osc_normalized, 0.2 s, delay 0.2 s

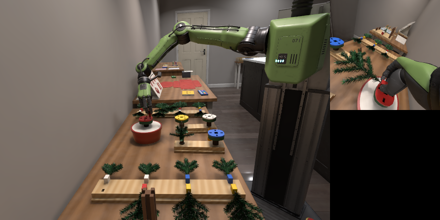R 444 -479 875, -5 11 -99, 73 68 4, 9, tips 15 36 124, 23 60 125, 5 59 125, -10 43 56. Base. Camera 963 215 1170, -63 -71 -32, -73 68 -5

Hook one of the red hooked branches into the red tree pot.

[-0.001, 0.003, -0.031, -0.011, -0.014, -0.006, 1.00, 0.000, 0.000, 0.000, -0.003, -0.009, -0.006, 0.007, 0.001, 0.001, 0.000, 0.000, 0.000, 0.000, 0.000, 0.000]
